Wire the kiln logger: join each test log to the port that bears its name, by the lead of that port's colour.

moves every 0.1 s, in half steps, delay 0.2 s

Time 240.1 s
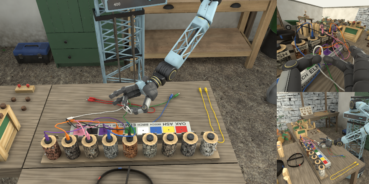C543 R486701443431526432429497570004t500484659i530592678m500511661r470592677e593614561

R592520452482500516500t500514492i500501499m500478486
R574538445487500512500t500516490m500475483e477532457
R541546448t500518488i500501499m500472480r500501499e477542465
R509540466t500520487m500469477
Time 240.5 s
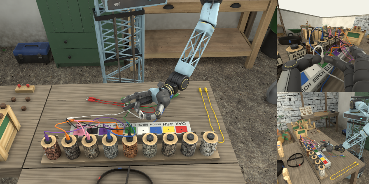C543 R501703436430512430429499571004t500484659i530593677m500511662r470594677e591613555

R495526483r500500499
R492514494t500518488i500499501m500472480r500499500
Rt500515491i500496502m500476485r500496502
Rt500512493i500497501m500481488r500497502
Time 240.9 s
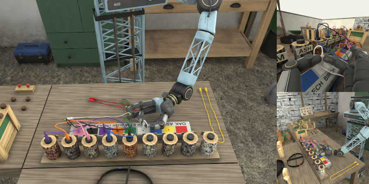C543 R505711429429508430429499571004t500484659i530594676m500511662r470594676e587620548

Ri500499500r500499501
R498500499i500502499r500501499
R498504499
R495508497
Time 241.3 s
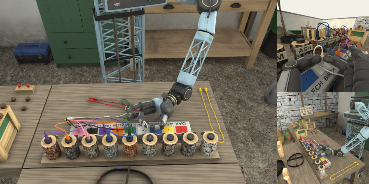C543 R505712429430508429429500570004t500484659i530591677m500511662r470592678e587621548

R495510497i500502500r500502500
R496510495
R499508498
R501508504
